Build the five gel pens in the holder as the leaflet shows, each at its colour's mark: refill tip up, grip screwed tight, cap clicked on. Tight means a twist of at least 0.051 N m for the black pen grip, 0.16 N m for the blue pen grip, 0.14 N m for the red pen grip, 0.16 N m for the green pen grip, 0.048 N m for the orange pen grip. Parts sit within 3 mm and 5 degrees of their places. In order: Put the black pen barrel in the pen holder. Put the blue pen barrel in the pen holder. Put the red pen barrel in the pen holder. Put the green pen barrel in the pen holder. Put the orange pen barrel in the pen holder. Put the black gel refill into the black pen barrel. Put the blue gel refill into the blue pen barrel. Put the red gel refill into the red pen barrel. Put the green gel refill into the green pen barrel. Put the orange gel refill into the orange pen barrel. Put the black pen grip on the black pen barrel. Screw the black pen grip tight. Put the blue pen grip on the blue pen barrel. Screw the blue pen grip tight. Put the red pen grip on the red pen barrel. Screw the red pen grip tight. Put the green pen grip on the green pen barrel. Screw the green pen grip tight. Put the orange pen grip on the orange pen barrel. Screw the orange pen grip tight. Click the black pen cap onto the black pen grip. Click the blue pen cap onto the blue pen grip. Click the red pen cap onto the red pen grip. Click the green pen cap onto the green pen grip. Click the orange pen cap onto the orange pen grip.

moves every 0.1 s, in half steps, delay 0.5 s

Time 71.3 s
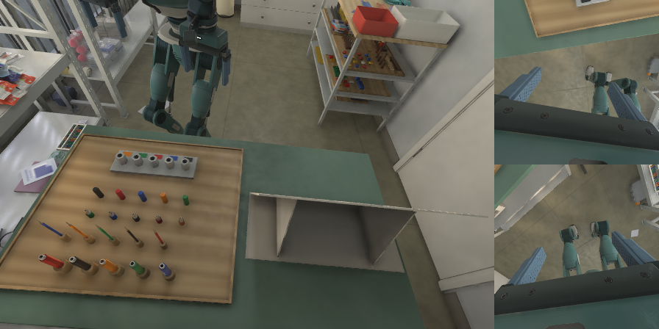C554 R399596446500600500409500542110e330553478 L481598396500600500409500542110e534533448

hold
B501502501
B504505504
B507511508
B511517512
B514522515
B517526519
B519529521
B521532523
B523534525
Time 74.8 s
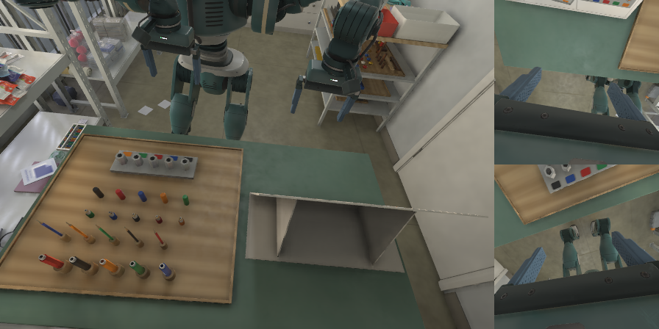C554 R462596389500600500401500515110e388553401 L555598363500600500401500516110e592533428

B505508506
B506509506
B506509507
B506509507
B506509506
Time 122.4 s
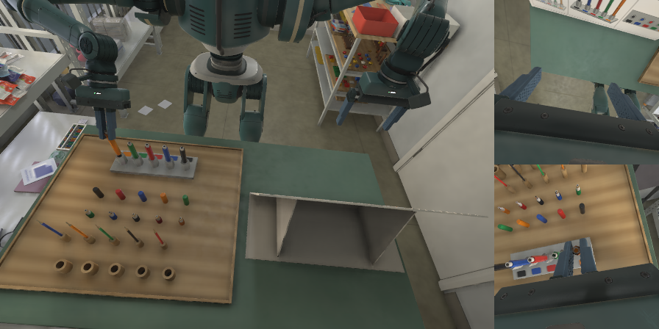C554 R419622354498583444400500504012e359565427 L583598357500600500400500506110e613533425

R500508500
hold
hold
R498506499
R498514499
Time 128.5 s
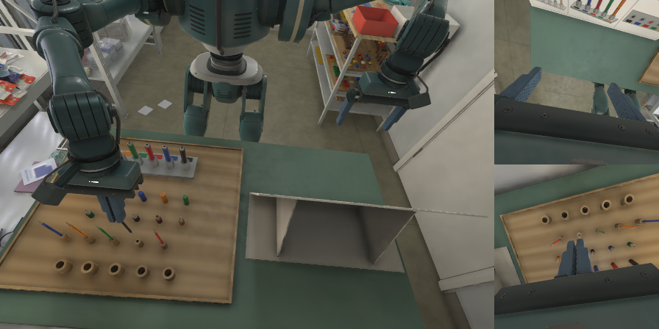C554 R449605298499595470400500504003e411558378 L583598357500600500400500506110e613533425

R534496602e470480519
R534496602
R534496602
R534500598
R531506588
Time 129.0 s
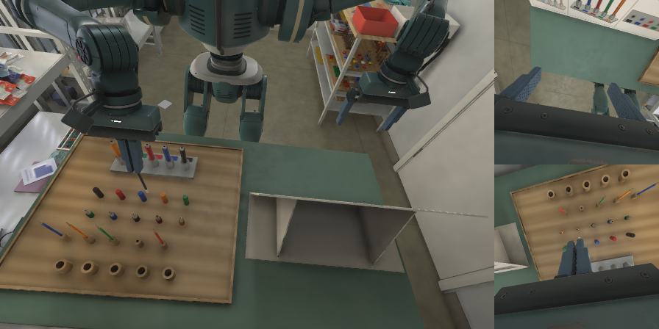C554 R458599324499595470400500504003e398552384 L583598357500600500400500506110e613533425

R523510567
R515512541
R506510520
hold
R502500501
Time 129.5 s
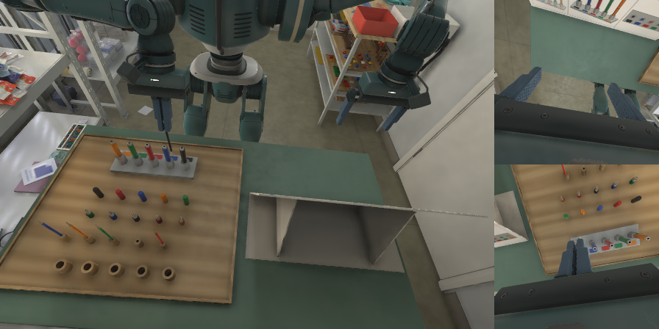C554 R466599350498595470400500504003e394548388 L583598357500600500400500506110e613533425

hold
R500500500
hold
R500502500
R500506500
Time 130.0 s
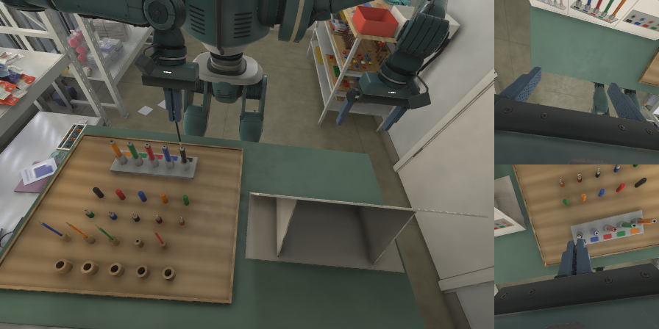C554 R467600354499596471400500504003e394548387 L583598357500600500400500506110e613533425

R500510500
R500510500
R500510500
R500510500
R500510500
R500512500
hold
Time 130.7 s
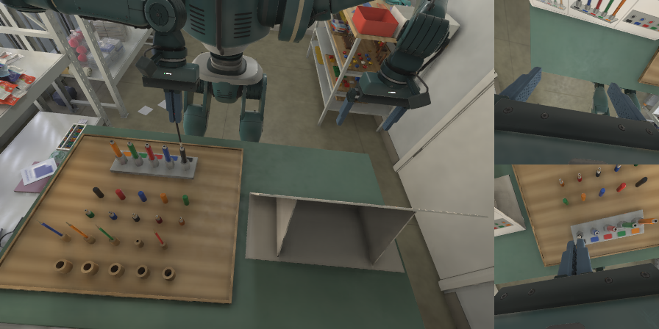C554 R467602354499596471400500504003e394549387 L583598357500600500400500506110e613533425

R500504500
hold
hold
hold
R500512500
